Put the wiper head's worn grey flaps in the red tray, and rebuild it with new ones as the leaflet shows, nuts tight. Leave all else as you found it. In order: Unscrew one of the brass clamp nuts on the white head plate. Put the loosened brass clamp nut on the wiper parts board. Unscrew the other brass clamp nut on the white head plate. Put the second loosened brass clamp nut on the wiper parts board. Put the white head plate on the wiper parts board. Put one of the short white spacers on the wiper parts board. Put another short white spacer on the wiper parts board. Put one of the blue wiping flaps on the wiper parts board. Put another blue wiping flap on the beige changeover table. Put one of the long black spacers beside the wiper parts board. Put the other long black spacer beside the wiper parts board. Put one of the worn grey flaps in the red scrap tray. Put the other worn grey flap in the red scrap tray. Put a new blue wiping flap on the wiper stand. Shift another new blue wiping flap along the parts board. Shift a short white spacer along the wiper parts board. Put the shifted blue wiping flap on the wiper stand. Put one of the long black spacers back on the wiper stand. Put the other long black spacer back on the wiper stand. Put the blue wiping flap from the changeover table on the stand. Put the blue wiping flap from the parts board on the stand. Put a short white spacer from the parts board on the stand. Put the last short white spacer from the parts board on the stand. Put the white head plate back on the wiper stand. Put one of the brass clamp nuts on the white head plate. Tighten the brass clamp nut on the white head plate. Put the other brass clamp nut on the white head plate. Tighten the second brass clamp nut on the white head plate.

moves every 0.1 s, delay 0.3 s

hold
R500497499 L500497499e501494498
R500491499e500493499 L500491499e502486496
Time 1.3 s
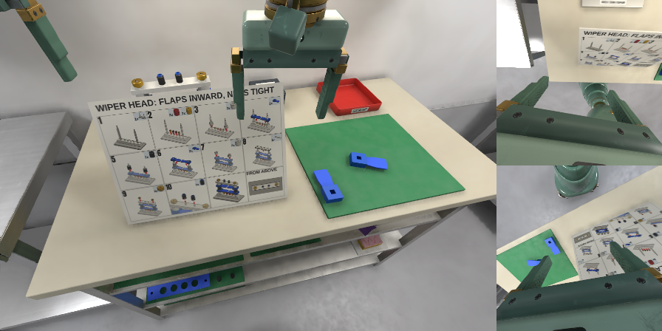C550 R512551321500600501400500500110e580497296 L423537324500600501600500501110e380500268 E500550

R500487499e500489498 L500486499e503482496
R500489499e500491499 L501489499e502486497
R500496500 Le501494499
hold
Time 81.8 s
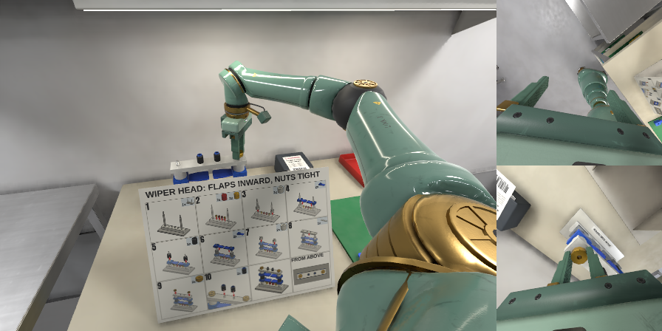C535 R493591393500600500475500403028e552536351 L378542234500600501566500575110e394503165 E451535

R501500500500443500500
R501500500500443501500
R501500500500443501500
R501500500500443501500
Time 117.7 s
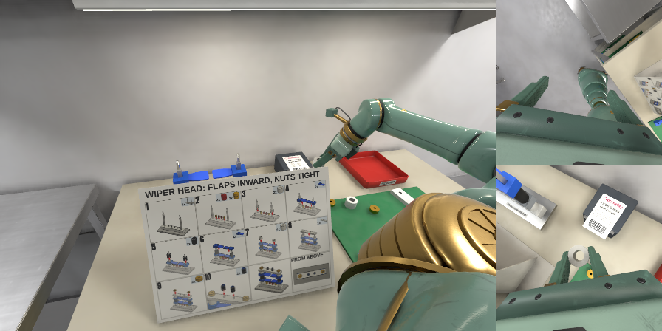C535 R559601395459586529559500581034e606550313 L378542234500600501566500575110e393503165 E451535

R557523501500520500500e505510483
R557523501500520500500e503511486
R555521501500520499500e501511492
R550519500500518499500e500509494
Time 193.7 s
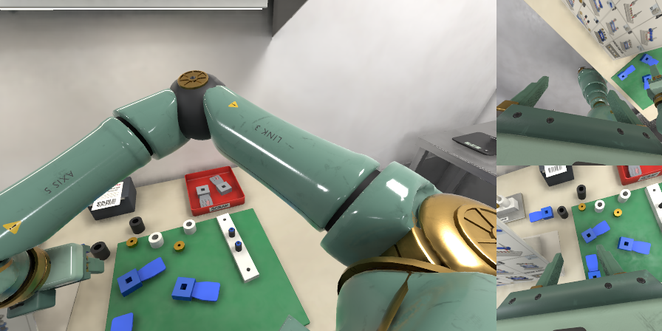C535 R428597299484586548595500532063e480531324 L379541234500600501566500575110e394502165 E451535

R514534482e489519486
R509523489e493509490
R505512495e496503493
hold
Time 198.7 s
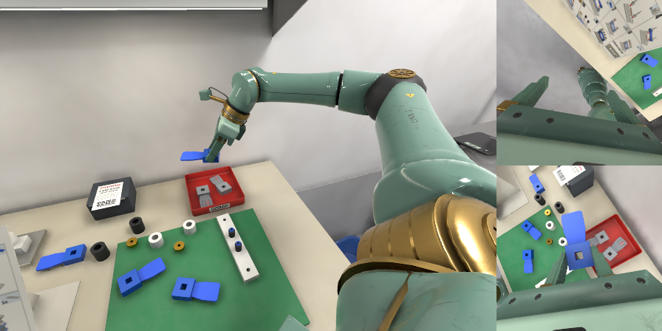C535 R478582386450586496492500600043e565531347 L379542234500600501566500575110e393503165 E451535

R510499507501495499500
R503500501
hold
hold
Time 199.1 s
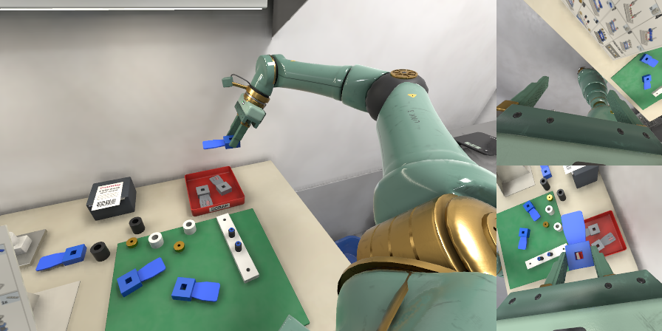C535 R488579394451586489478500598043e565531347 L379542234500600501566500575110e393503164 E451535

hold
hold
B501502500
B504506501
B508513502
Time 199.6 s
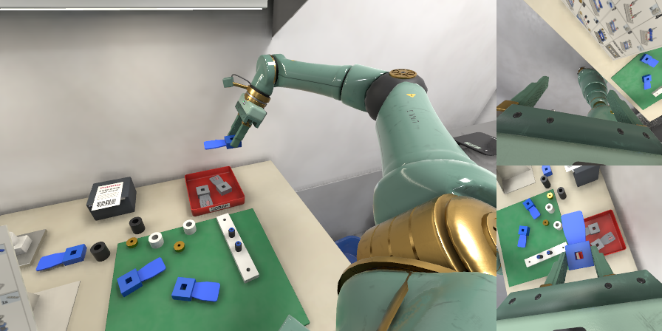C535 R488579394451587489477500597043e564531347 L379542234500600501566500575110e393503165 E451535

B512520503
B516526503
B519532504
B522537505
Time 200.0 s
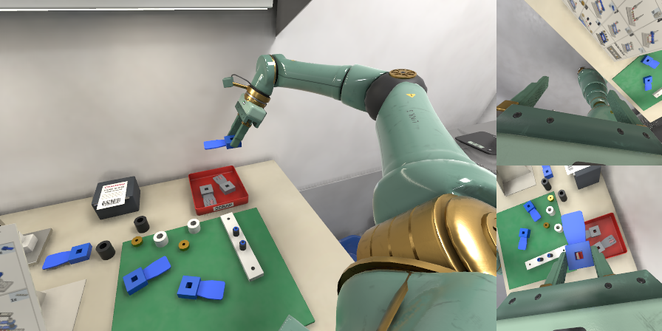C535 R488579394451586489477500597043e565531347 L378541234499600501566500575110e394503165 E451535

B524540505
B526542505
B527544506
B527545506
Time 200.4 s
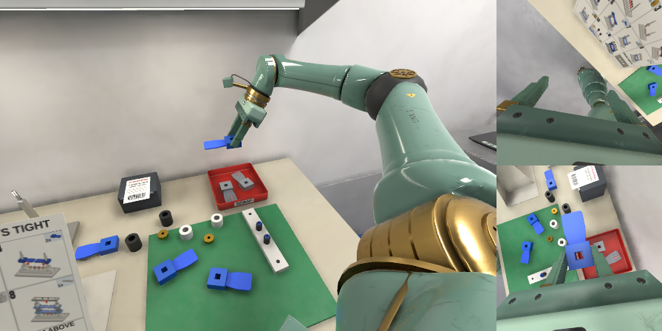C535 R488579394451587489477500597043e567531347 L379541234500600501566500575110e396503165 E451535

B526544505
B525542505
B524539505
B521534505
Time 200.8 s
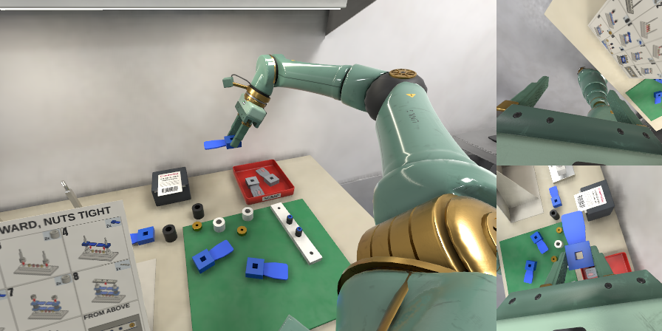C535 R488579394451587489477500597043e568531348 L379542234500600501566500575110e396503166 E451535

B517529504
B514523503
B510517502
B506510501
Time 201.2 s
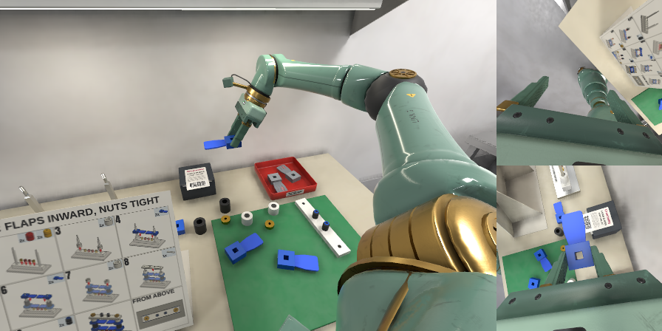C535 R489579394452587489477500597043e567531347 L379542234500600501566499575110e396503165 E451535

B503504500
B503504501
B506510502
B511516502
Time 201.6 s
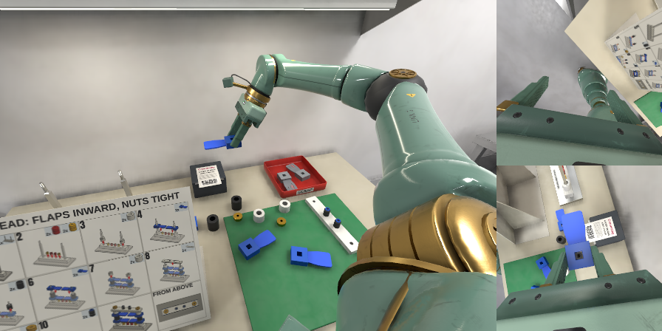C535 R489579394452587489477500597043e565531347 L379542234500600501566499575110e394503165 E451535

B515521502
B518526503
B520530504
B523534504
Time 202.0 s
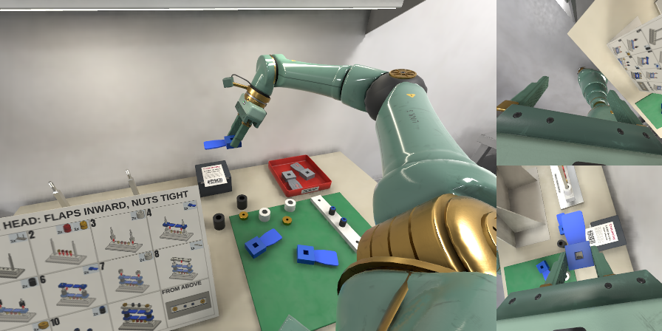C535 R488579394451587489477500597043e566531347 L379541234500600501566500575110e395503165 E451535

B525537505
B527539505
B527540505
B527541505
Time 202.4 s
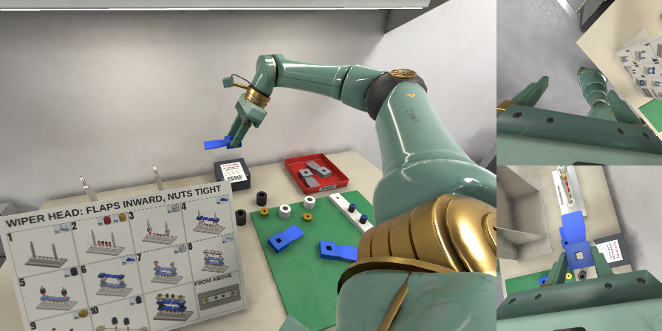C535 R488579394451587489477500597043e564531347 L378541234500600501566500575110e393503165 E451535

B527540505
B526538505
B524535505
B521532504
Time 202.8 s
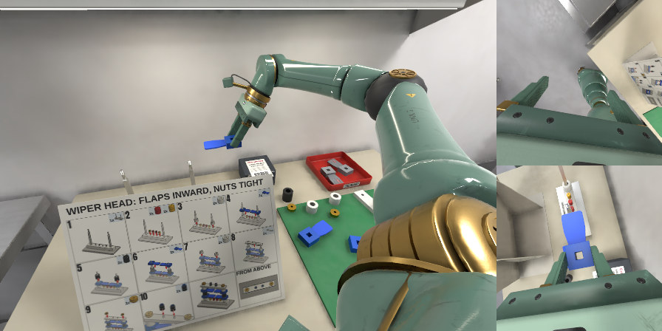C535 R488579394451587489477500597043e567531347 L379542234500600501566500575110e396503165 E451535

R502499500 B519528503
B516523503
B512517502
B508512501
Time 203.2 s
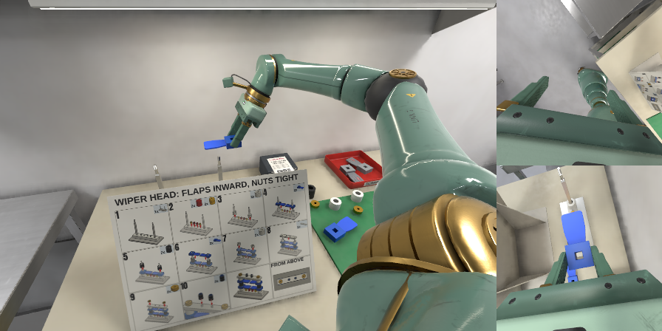C535 R489579394451587489477500597043e565531347 L379542234500600501566499575110e394503165 E451535

hold
hold
hold
hold
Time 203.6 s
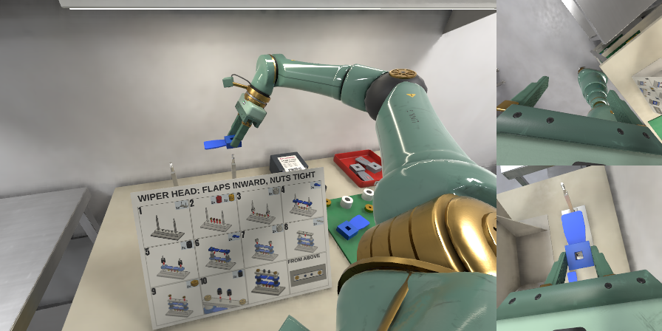C535 R489579394452587489477500597043e565531347 L379542234500600501566499575110e394503165 E451535

hold
hold
hold
hold
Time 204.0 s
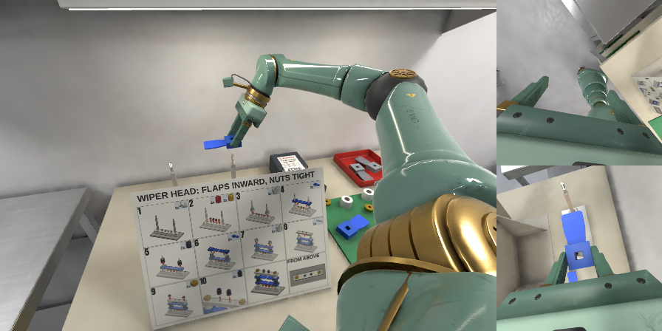C535 R488579394451587489477500597043e565531347 L379542234500600501566500575110e394503165 E451535

hold
hold
R499502496
R499505493
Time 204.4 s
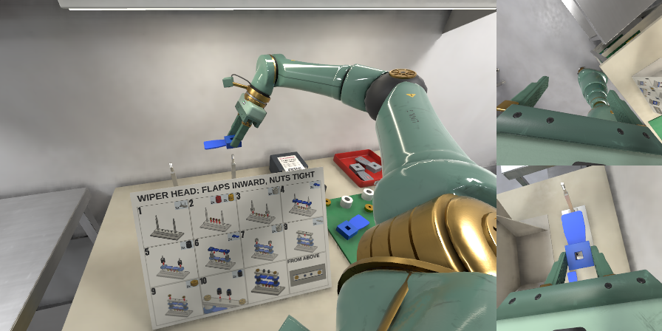C535 R488579394451587489477500597043e564531347 L379542234500600501566500575110e393503165 E451535

R500503495500499500500
hold
hold
hold
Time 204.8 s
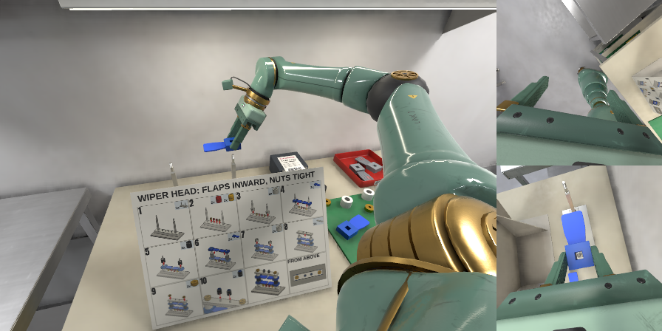C535 R488581392451587489477499597043e565531347 L379542234500600501566500575110e393503165 E451535

hold
R500508498
R500516496
R500522497
R500527499
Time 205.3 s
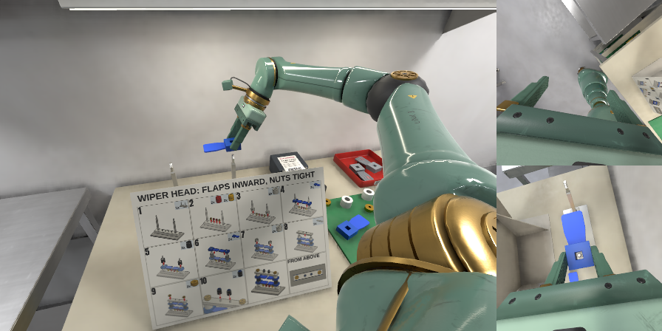C535 R488581392451587489476500597043e565531347 L379542234500600501566500575110e393503165 E451535

R500535500
R500540500
R501543500
R500544500
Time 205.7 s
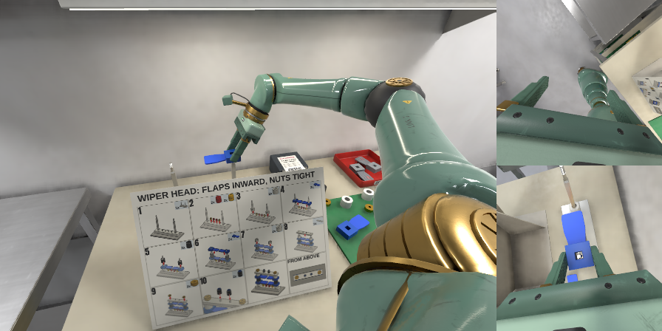C535 R488592391452587488476500597043e565534347 L379542234500600501566500575110e393503165 E451535

R499538500500501500500
R499531500
R499523500
R499516500
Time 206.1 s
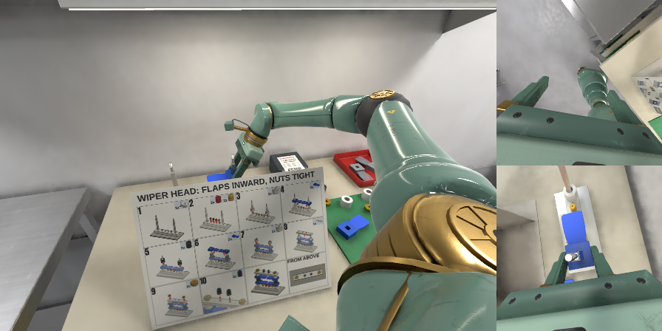C535 R488611391452587488476500597043e563540348 L379542234500600501566500575110e393503165 E451535

R499508500
hold
hold
hold
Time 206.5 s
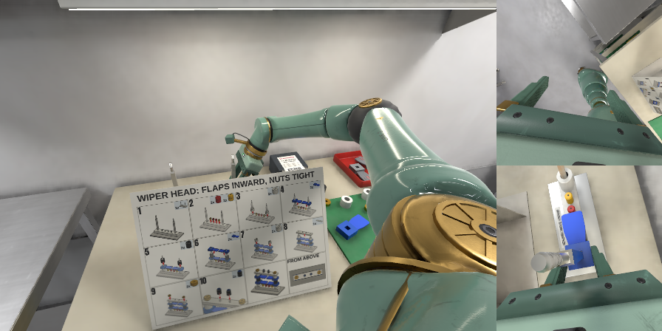C535 R488620391452587488477500597043e560544349 L379542234500600501566500575110e393503165 E451535

R499501500500500500521
Re497496501
hold
hold
hold
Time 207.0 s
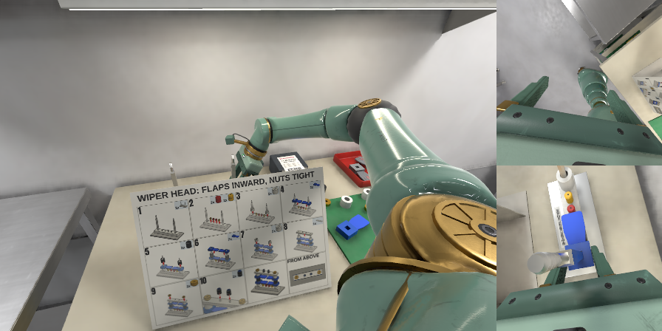C535 R488620391452587489477500597058e560544349 L379542234500600501566500575110e393503165 E451535

hold
hold
hold
hold
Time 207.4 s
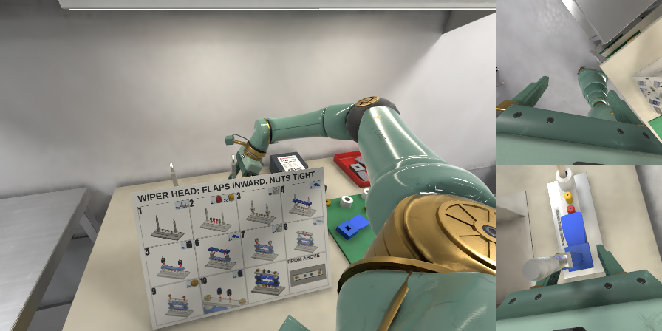C535 R488620391452587489477500597064e560543349 L379542234500600501566500575110e393503165 E451535

R501487499
R501476500
R503470501
R508470501
R522476503500502500500
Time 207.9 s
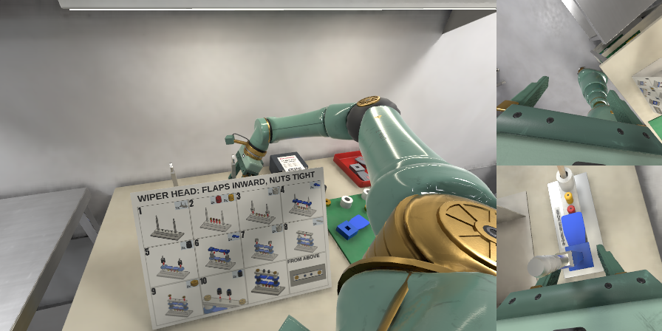C535 R488618391452587488477500597064e560542349 L379542234500600501566500575110e393503164 E451535

R538485506500503500500
R551493506500504500500
R558498505499505500500
R560502503499506500500
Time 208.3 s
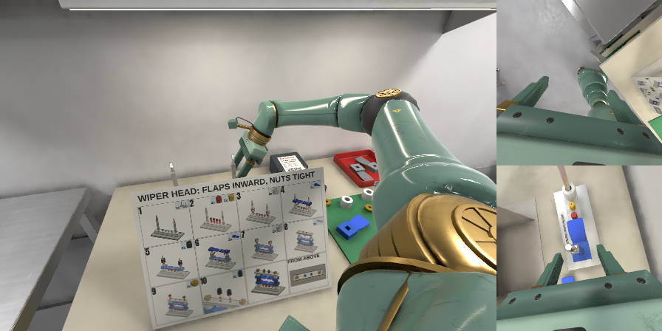C535 R493606392451587489478500598064e567539347 L379542234500600501566500575110e394503165 E451535

R560504501500506500500
R561505497500505500500
R561506494500505500500
R559508490500506500500e529514471
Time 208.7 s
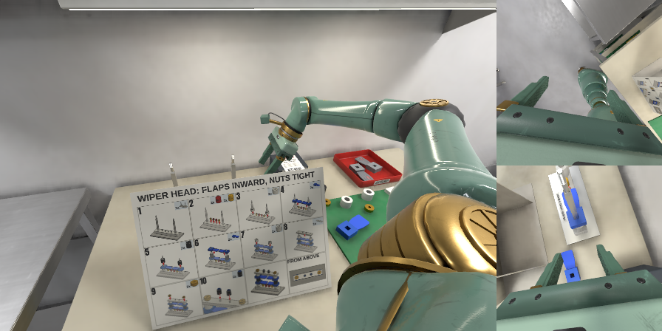C535 R516605394450587493486500599064e582542339 L378542234500600501566500575110e393503165 E451535

R558509487500506499500e527514470
R557509484500506499500e525511468
R557509481500506500500e523507468
R556510477500506500500e521507467
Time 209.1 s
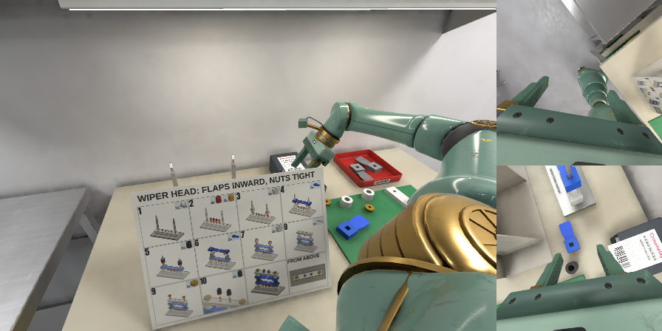C535 R546608390450586498495500600064e599549323 L379542234500600501566500575110e393503165 E451535

R554510475500505500500e519504465
R552510472499505500500e516503466
R551510469499506499500e515502463
R548510467500506499500e513502463
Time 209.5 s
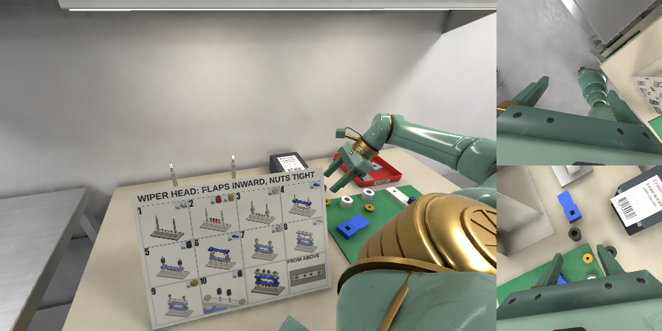C535 R567612383450586502503499600064e607551312 L378542234500600501566500575110e393503165 E451535

R547510465500505500500
R543510464500505500500
R538510466500505500500
R529507473499503500500
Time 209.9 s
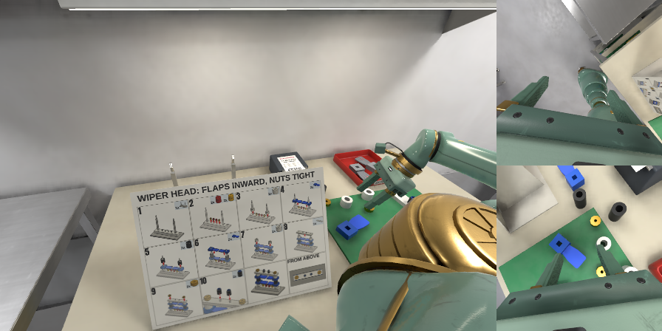C535 R589616369450587506512500599064e613552295 L379542234500600501566500575110e393503165 E451535

R519504481499502500500e502502487
R509502490
hold
R500500500
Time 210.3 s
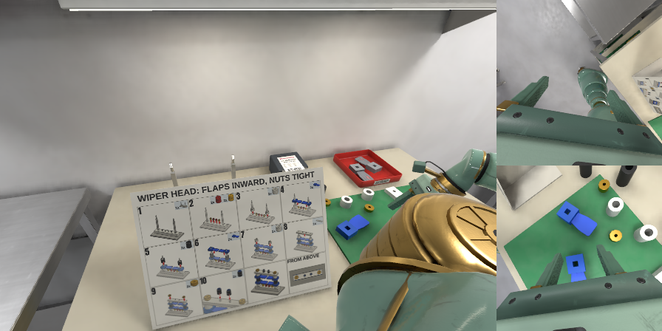C535 R605620355450586510518500598064e616552283 L378542234500600501566500575110e393503165 E451535

hold
hold
R500509498
R500518496500501500500
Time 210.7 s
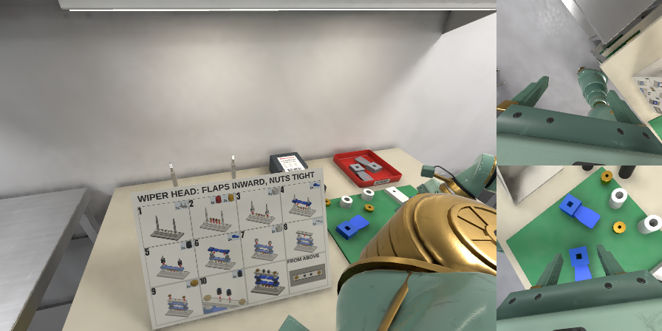C535 R608621352451587510519500598064e616553281 L378542234500600501566500575110e393503165 E451535

R501525495
R501528496
R501525498
R500517499
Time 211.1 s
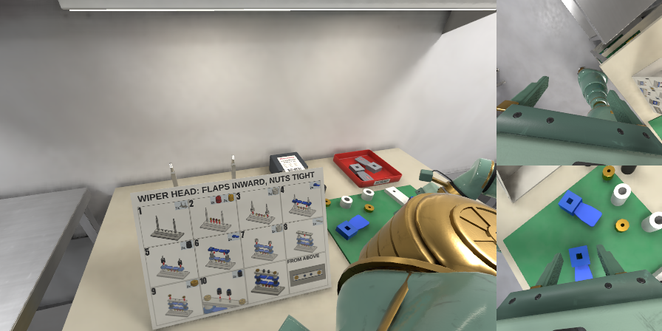C535 R608626351451586510520500598064e616556281 L378542234500600501566500575110e393503165 E451535

R500509500
hold
hold
R500499499500500500460
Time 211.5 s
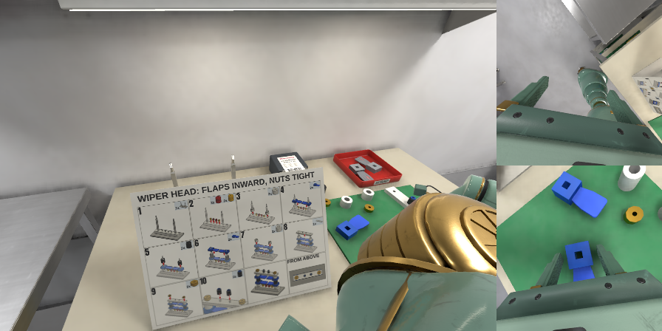C535 R608636350451586510520500598064e615560282 L378542234500600501566500575110e393503165 E451535

R500499499500500500460
R500500500500500500460
R500500500500500500490
R500500500500500500490
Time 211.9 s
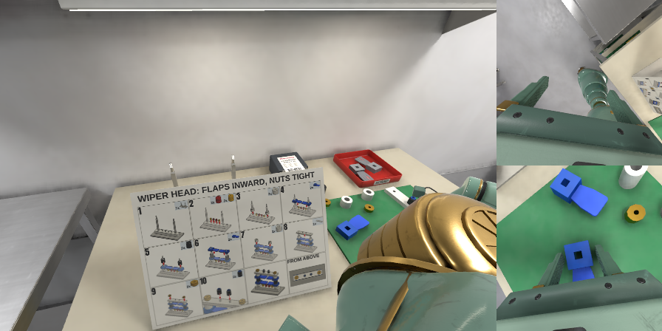C535 R608636350451586510520500598043e615560282 L378542234500600501566500575110e393503165 E451535

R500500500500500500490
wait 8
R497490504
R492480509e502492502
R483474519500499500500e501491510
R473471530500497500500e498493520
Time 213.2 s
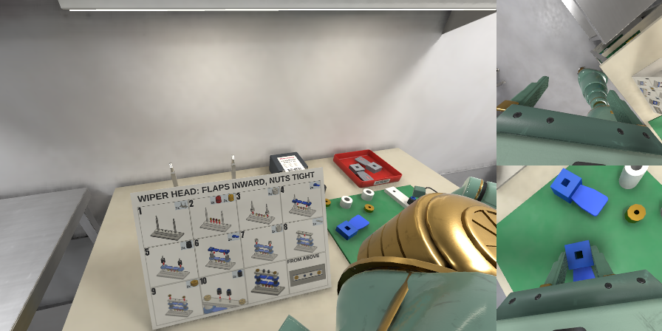C535 R608636351451586510520500598043e615560282 L378542234500600501566500575110e393503165 E451535

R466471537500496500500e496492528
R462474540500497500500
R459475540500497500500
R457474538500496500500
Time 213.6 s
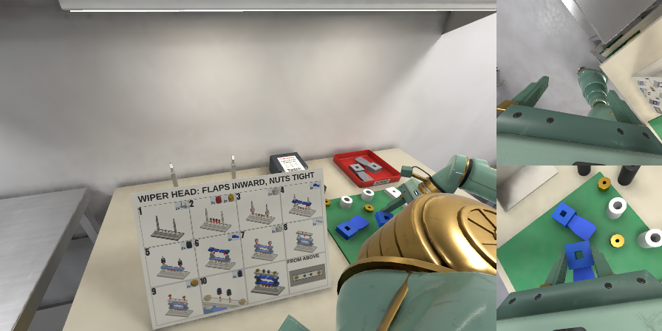C535 R599625361451587509517500598044e615557286 L378542234500600501566500575110e393503165 E451535

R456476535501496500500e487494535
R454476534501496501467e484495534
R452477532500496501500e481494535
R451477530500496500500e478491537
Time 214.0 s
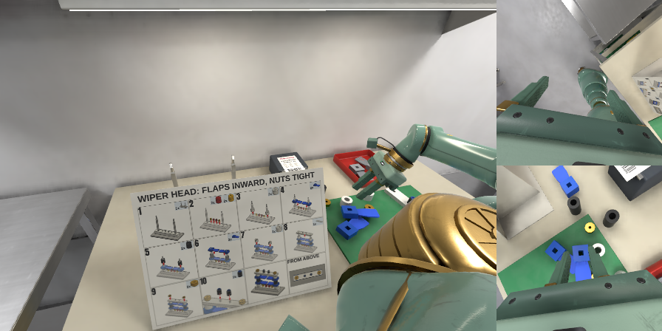C535 R581613378451587505512500599033e611552302 L378542234500600501566500575110e393503165 E451535

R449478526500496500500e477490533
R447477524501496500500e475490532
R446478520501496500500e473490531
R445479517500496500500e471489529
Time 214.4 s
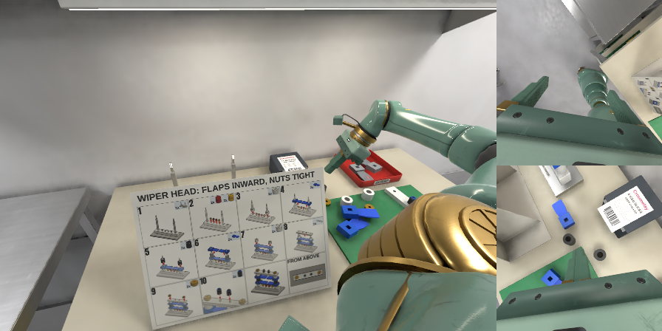C535 R560603392450587502506501600000e603549318 L379542234500600501566500575110e393503165 E451535

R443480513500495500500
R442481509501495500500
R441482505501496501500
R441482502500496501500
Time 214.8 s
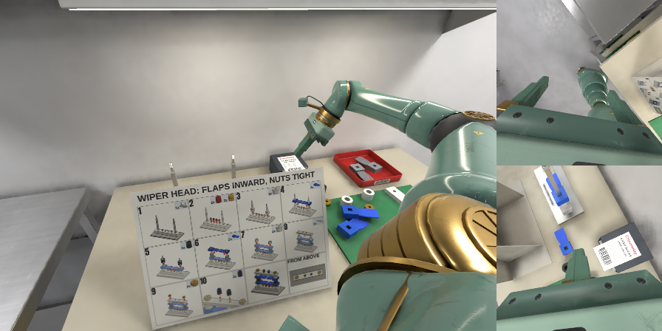C535 R536594401450587499499501600000e591544332 L379542234500600501566500575110e393503165 E451535

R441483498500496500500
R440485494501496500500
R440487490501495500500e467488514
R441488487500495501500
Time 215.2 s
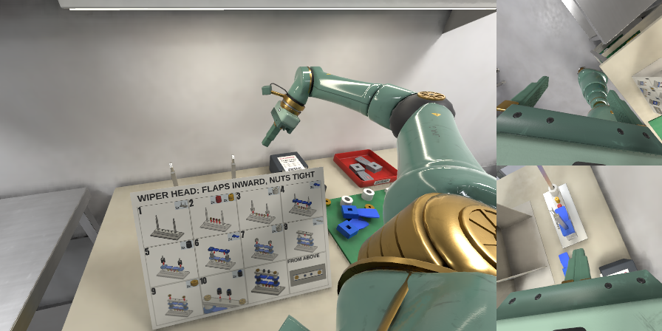C535 R510586403450587496492501600000e577539342 L379542234500600501566500575110e393503165 E451535

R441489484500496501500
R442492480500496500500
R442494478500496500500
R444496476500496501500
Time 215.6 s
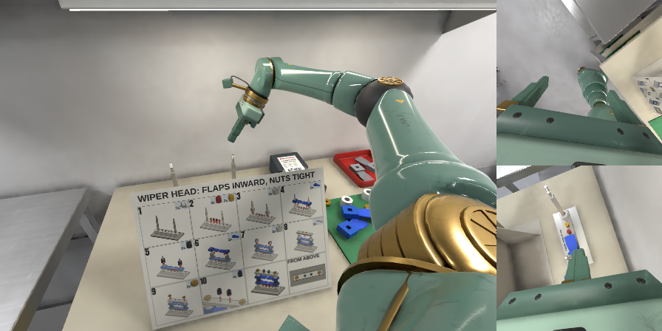C535 R484581399451587493485500599000e561534348 L379542234500600501566500575110e393503165 E451535

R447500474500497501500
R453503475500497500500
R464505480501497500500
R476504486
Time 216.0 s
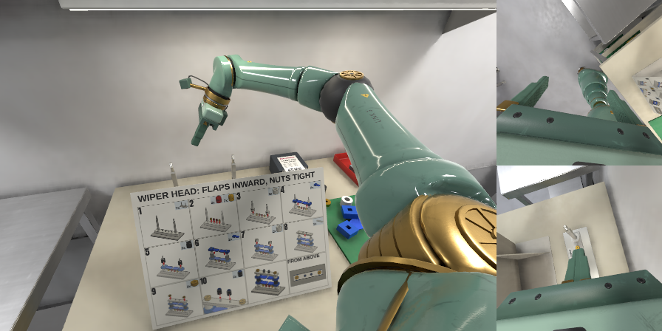C535 R459579389451587489480500598000e545532351 L379542234500600501566500575110e394503165 E451535

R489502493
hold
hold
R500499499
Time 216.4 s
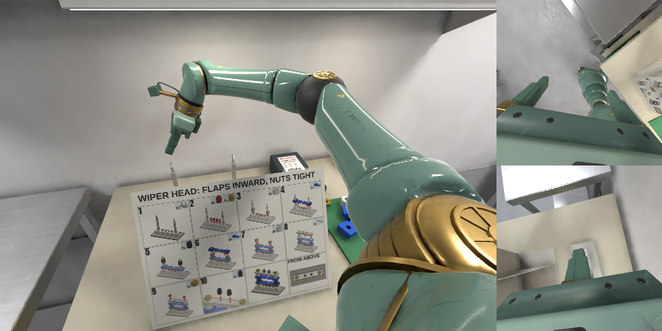C535 R444581382452587489477500597000e534533351 L379542234500600501566500575110e394503165 E451535

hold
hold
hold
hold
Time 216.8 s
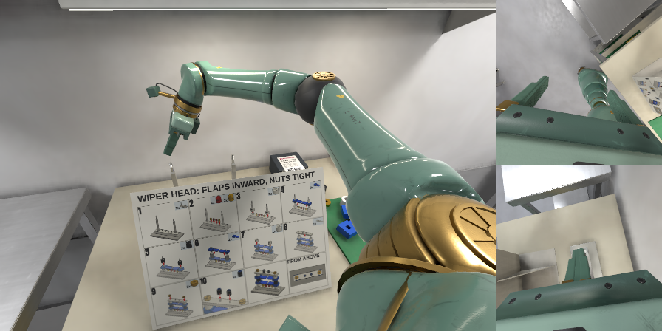C535 R444581381452587489477500597000e533533351 L379542234500600501566500575110e393503165 E451535

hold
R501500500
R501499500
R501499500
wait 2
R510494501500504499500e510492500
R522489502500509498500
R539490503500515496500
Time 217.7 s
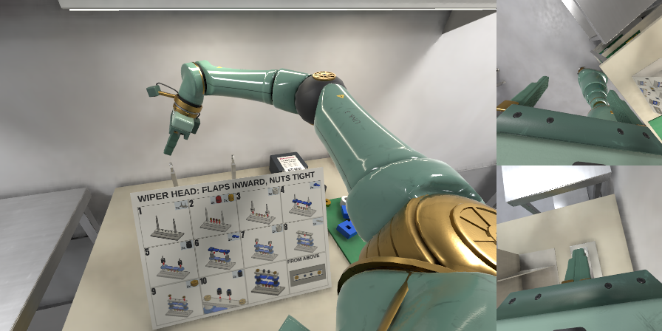C535 R444581382452587489477500597000e533533351 L379542234500600501566500575110e393503165 E451535

R554497504500521494514
R562504505500525493506
R564509505499526493500
R564513504498526493511
